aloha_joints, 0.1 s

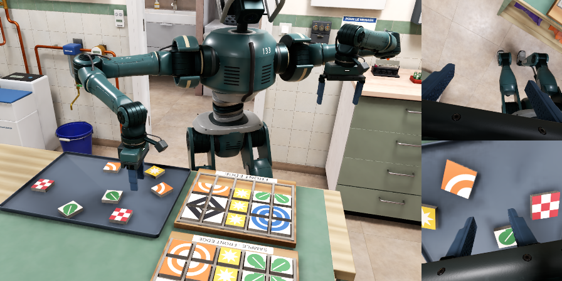R joints 100 84 -110 111 -92 81 -41, 375 -421 65, 0 0 -100, 92 -38 0, 50. L joints 117 65 -90 128 -66 102 -126, 319 241 245, 0 0 -100, -22 -98 0, 110. Torso joints 404. Base. Camera 1247 -456 640, -85 25 -46, 26 96 3
[2.036, 1.128, -1.577, 2.241, -1.151, 1.772, -2.206, 1.00, 1.751, 1.467, -1.914, 1.929, -1.613, 1.410, -0.714, 0.45, 0.404, 0.000, 0.000, 0.000]

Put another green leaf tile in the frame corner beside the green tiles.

[2.036, 1.128, -1.577, 2.241, -1.151, 1.772, -2.206, 1.00, 1.737, 1.544, -1.889, 1.836, -1.616, 1.426, -0.906, 0.45, 0.404, 0.000, 0.000, 0.000]
